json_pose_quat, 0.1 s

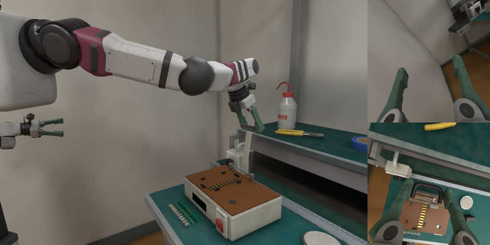R 455 -597 266, 32 -32 -89, -71 -71 0, 68. L 465 306 233, 72 -69 -11, -67 -63 -40, 100. Camera -342 -609 458, 93 31 -22, 31 -95 -5
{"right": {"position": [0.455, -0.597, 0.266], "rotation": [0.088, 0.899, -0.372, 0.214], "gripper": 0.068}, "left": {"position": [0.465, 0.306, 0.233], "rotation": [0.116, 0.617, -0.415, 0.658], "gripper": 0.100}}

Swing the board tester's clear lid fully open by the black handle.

{"right": {"position": [0.457, -0.600, 0.262], "rotation": [0.089, 0.899, -0.372, 0.215], "gripper": 0.084}, "left": {"position": [0.466, 0.305, 0.233]}}
